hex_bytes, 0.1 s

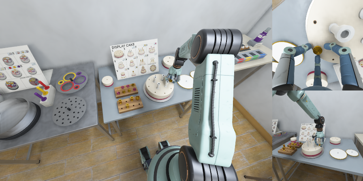R 291 650 556, 0 100 -1, -75 0 66, 40, tips 0 -28 147, 24 14 146, -24 14 147. Base. Camera 746, 0 82 57, 100 0 0

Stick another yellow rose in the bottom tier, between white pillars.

80080079F800800800B7A800800800800800800800800800800800800
